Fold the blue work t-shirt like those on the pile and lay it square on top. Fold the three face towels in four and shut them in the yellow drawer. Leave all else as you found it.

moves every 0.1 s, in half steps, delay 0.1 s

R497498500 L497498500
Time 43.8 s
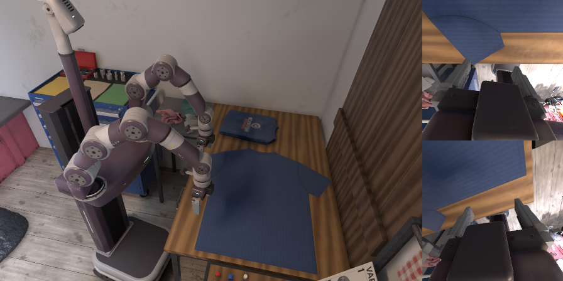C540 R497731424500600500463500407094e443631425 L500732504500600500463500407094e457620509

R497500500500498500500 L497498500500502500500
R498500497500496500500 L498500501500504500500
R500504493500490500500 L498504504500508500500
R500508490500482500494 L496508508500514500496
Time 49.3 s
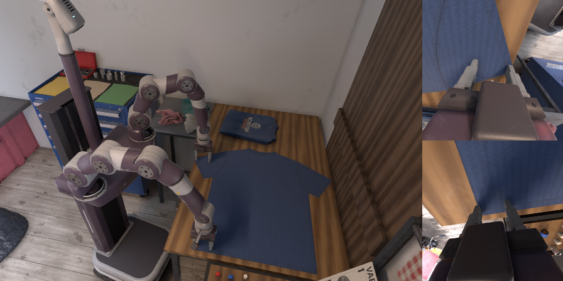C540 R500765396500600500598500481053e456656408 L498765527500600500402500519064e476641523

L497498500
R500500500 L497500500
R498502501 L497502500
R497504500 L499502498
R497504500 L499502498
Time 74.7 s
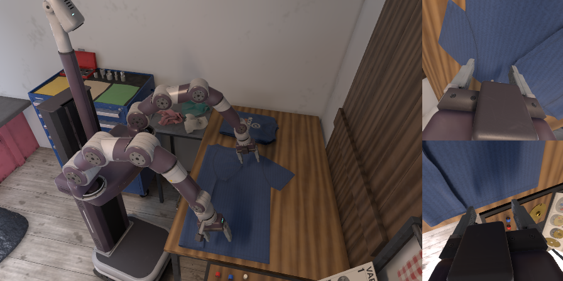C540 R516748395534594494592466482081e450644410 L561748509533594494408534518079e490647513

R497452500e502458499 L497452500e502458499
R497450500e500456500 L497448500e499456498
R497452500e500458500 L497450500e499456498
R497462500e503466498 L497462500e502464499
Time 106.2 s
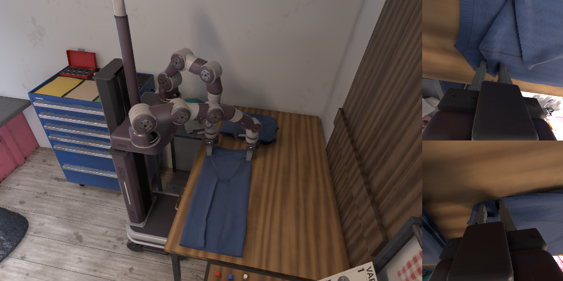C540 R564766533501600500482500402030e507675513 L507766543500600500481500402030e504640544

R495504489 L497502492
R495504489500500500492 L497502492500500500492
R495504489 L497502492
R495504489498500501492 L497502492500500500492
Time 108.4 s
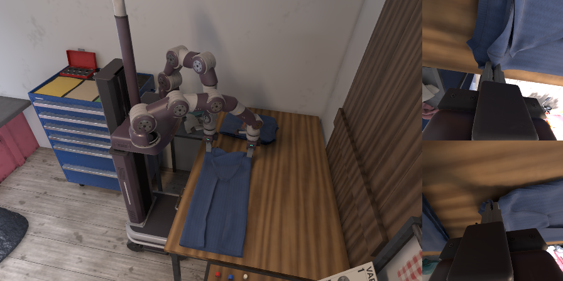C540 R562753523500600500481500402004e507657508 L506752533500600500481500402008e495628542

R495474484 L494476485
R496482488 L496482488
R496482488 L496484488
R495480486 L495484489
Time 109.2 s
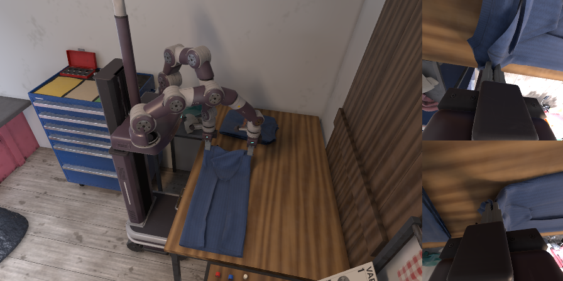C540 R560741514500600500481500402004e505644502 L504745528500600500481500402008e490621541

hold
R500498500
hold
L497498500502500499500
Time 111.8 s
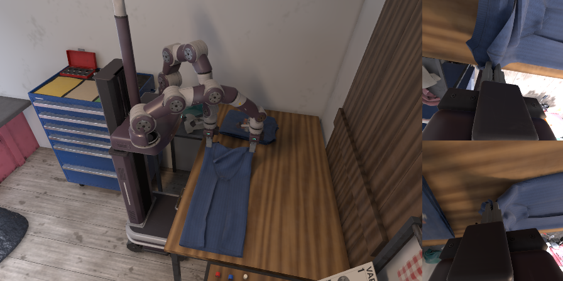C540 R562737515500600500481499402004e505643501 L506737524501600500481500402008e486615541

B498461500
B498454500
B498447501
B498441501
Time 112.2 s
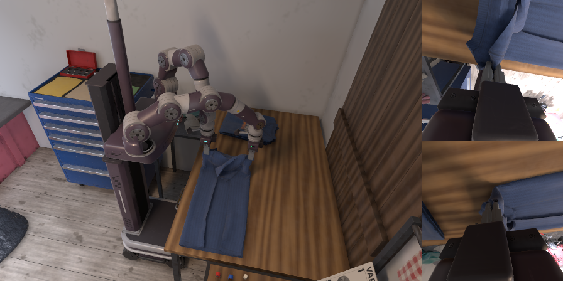C540 R558737498500600500481500402004e501643485 L502737507501600500481500402008e482615525

B497437500
B497435500
B498434500
B498434500
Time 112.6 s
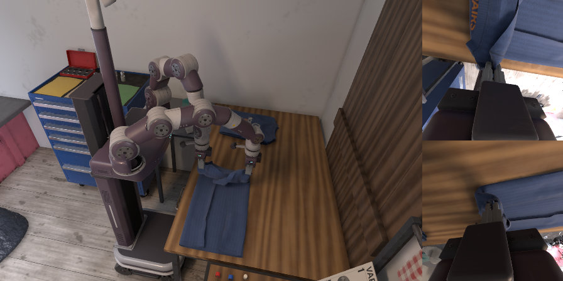C540 R552737472500600500482500402004e495643458 L496737481501600500481500402008e476615498

B497437500
B498439501
B498445501
B498452500
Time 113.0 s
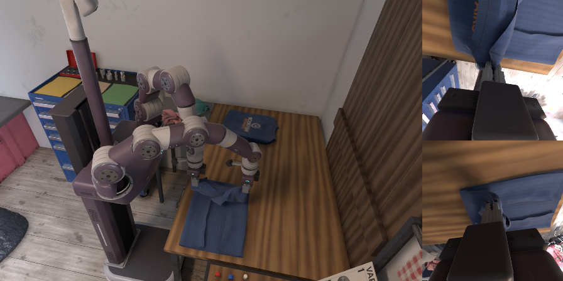C540 R546737444500600500482500402004e489643431 L489737453501600501481501402008e469615471

B498459500
B499468500
B499477500
B500487500
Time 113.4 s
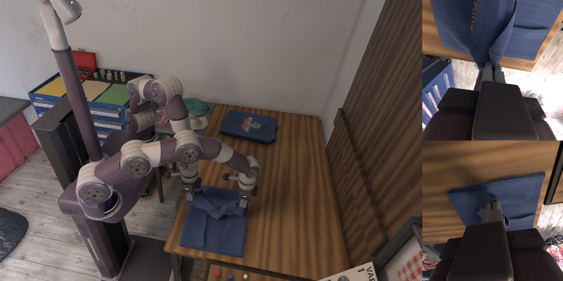C540 R541737425500600500482500402004e484643413 L485737434501600501481501402008e465615453

hold
hold
hold
hold
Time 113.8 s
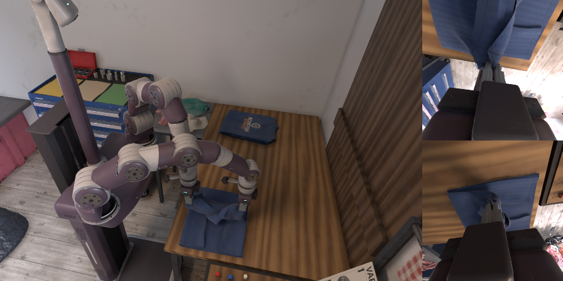C540 R541737423500600500482500402004e484643409 L485737432501600500481501402008e465615449

hold
hold
hold
R499502498 L499502498
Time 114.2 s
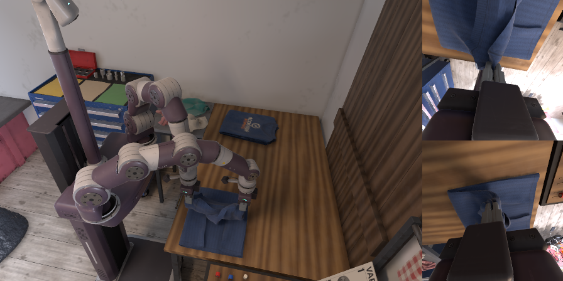C540 R541737423500600500482500402004e484643409 L484737432501600500481501402008e465615449

R498506497 L498506497
R497512490 L497512492
R495518484 L496520488
R496526478 L497528482
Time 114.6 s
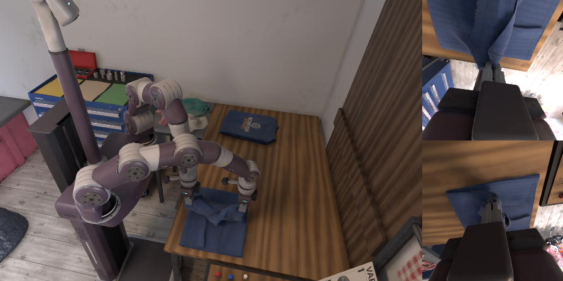C540 R541739422500600500482500402004e484644409 L485739431501600500481501402008e465616448

R497532475 L497532480
R496534474 L495536479
R496536474499502498500 L495536479498500501500
R497534472 L494534478
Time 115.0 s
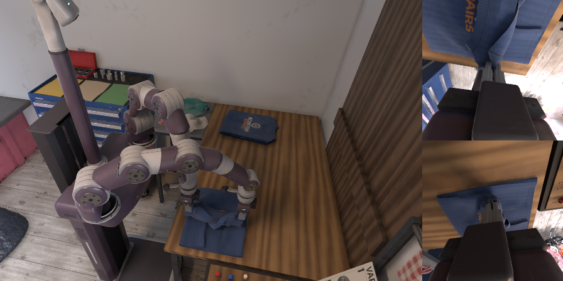C540 R540746416499600500482500402004e486648406 L484746427500600501481501402008e467623443

R494534472 L495534479
R494534472 L495534479
R496532474 L494534478
R496528478 L496528481
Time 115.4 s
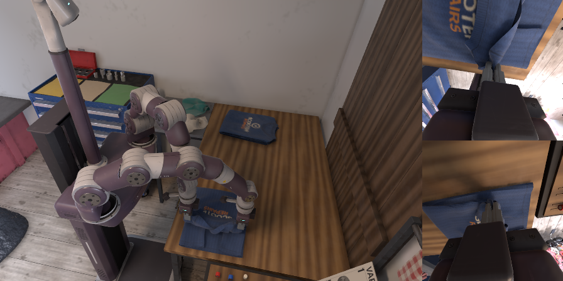C540 R540754410500600500481500402004e487652403 L484754422500600500481500402008e469631437

R497522482 L495520486
R496514488 L496512491
R495508494 L496508495
hold
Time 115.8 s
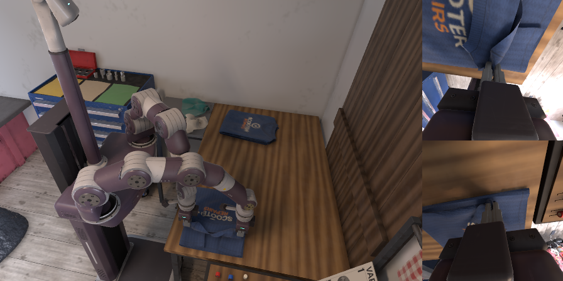C540 R539759406500600500481500402004e488656401 L483759418500600500481500402008e469636434

hold
R500498500
hold
R498498501500500500510 L500500500500500500496
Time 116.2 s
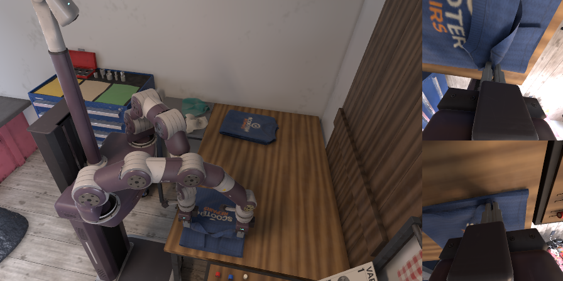C540 R539760406500600500481500402004e488656400 L483760418500600500481500402008e469636434

R498498497502500499504 L498500497
R497498492500500500521 L497498492500500500521
R495498486500500500500 L495498486
R495496479500500500538 L493498480500500500540
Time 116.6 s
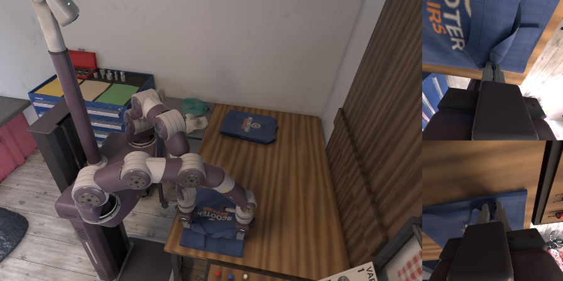C540 R539760404500600500481500402028e488656400 L483760417500600500481500402020e469636433

R495494479 L494494482500500500528
R495490484500500500503 L495492486500500500512
R499476496 L496478498
R501460509 L498460511
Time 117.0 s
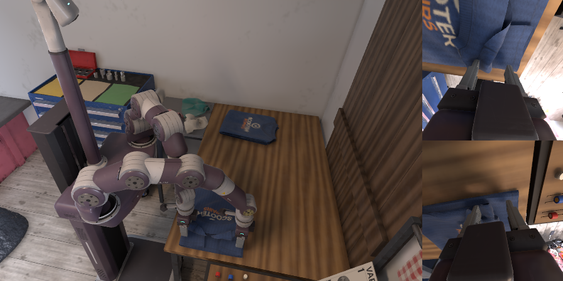C540 R538758400500600501481501402058e488654397 L482759413500600501481501402059e468636431

R502454516 L498454521
R503454518 L499456526
R501460519 L501460532
R501466519500500500500 L501464536500500500500
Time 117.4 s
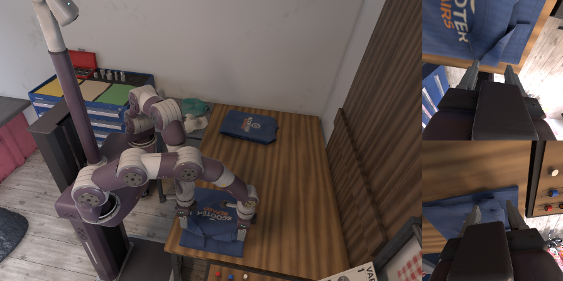C540 R539749403500600500481500402058e486648398 L482749418500600500481500402059e466628436

R503472518 L501472536
R501480514 L501480532
R501486512 L500488524
R500490507 L501494514
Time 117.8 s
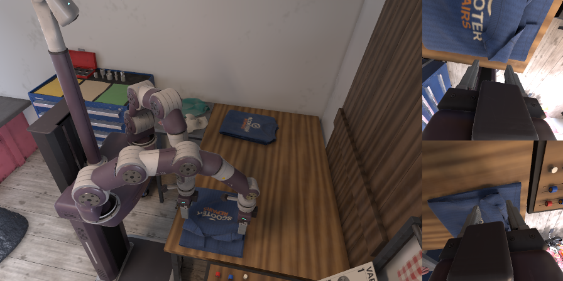C540 R540744407500600500481500402058e485644400 L483744425500600500481500402059e466621443

L499496508
R498498501
hold
hold
hold
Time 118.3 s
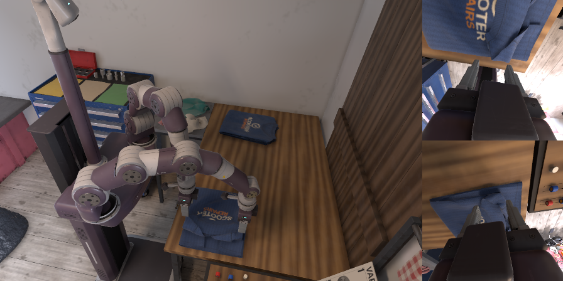C540 R540743408500600500481500402058e485644401 L483743426500600500481500402059e466620444

R492496493 L502496506
R484492485500500500497 L509494516500500500497
R472490471 L521492529
R459488458500500500492 L532488541500500500492
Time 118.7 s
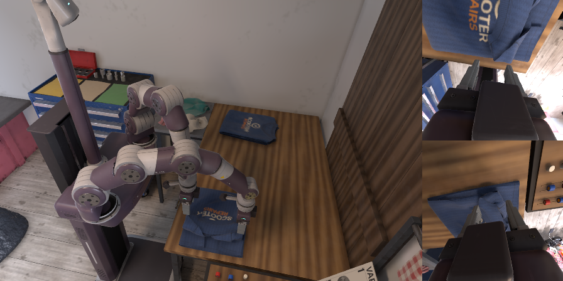C540 R538742405500600501481501402055e485642400 L484742429500600500481500402056e466620445

R446484446 L545484551
R433482442498500501495 L555484559502500499495
R430484452 L560486555
R431486463498500501495 L561488547502500499494
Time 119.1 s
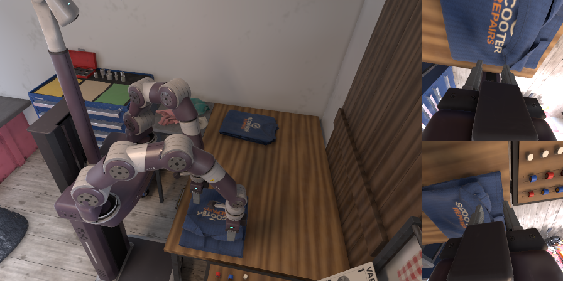C540 R526739393501600500481501402044e479632394 L495739440499600500481500402045e472618454

R434490481 L559492534
R436494500497500502495 L559494519499500498495
R434498518495500504500 L564496506497500500500
R426500531494500502495 L570500498496500501495
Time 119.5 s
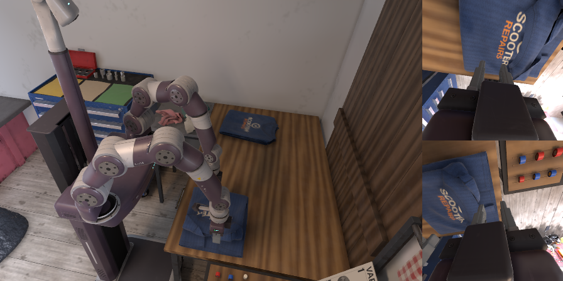C540 R512738391501600499481499402034e473624391 L509738447499600499481498402034e478619460

R422502539494500502500 L577502491494500499500
R417504546494500502495 L580504484494500499496
R418504547492500503500 L577506481494500499500
R425506547494500505495 L572506480493500500495
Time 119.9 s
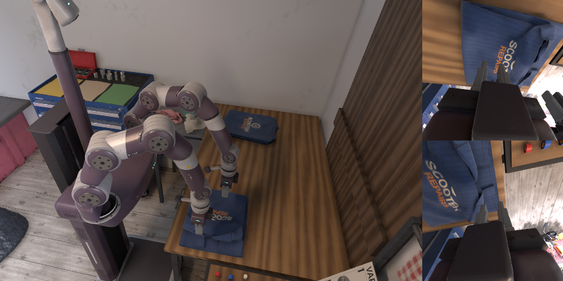C540 R494739400500600494481494402024e466619398 L526739444498600495481494402025e486625462

R439506545495500504500 L561506482492500499500
R455508543494500502497 L549508482492500499497
R471510546492500503500 L537510483493500500500
R485512551492500503497 L528514484492500499497
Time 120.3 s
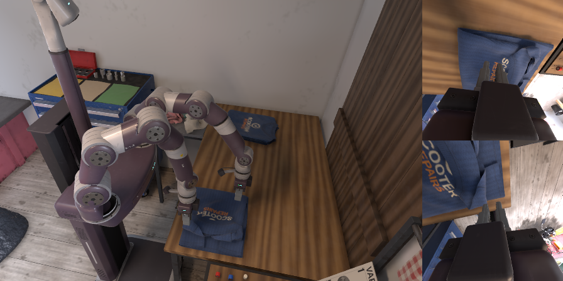C540 R483741409499599488481488402017e461618407 L539741441497599489481489403017e493634462

R496516560492500503500 L521520485490500500500
R503518569492500503497 L518526484491500501497
R510520579492500503500 L514530485490500500500
R517522584493500500500 L508532484490498500500
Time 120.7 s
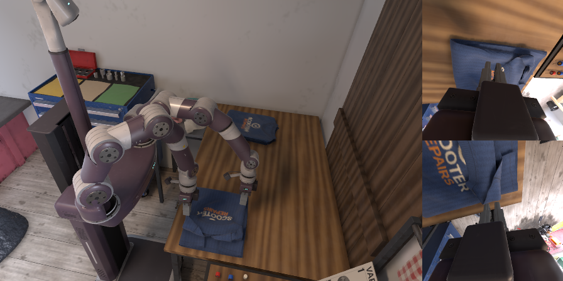C540 R483744423496598481482481404011e460623419 L544746437496598483481482403011e497641462

R518520576496500501500 L504528485491498501500
R518516561496500501500 L499522486493500500500
R512512541 L497514490
R508506524500500500503 L495508494497500500503
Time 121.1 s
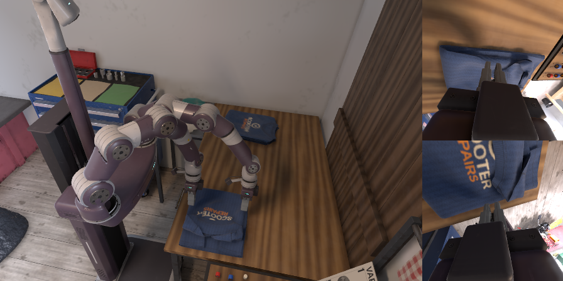C540 R487749439496597476482476405011e462632431 L546752434495597477482476405011e500648462

R504502512
L497500500500500500497
hold
R499498498500500500503
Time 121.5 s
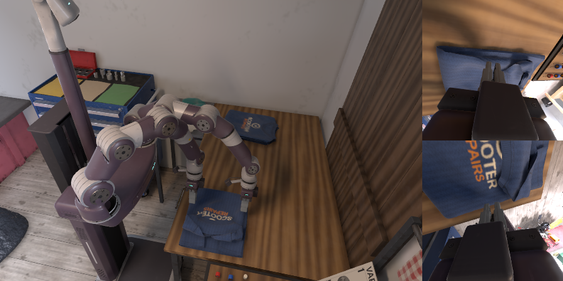C540 R487749441495597476482476405011e462634433 L545753434495597476481476405008e500649462

R499498498500500500503
R499498498500500500495
hold
hold
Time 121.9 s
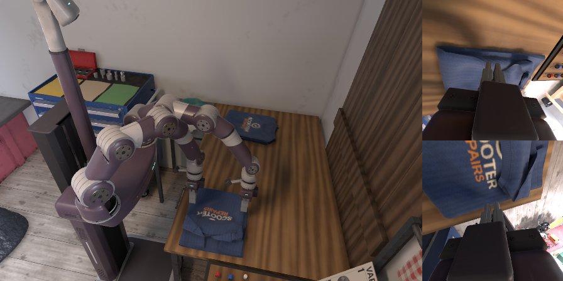C540 R487749441495597476482475405007e462634433 L545753434495597476481476405008e500649462

hold
R497502500 L499500498
R497508500 L498504497
R499518498 L498510497
R498526497 L496516495
R498532497499500498500 L497522492499500498500
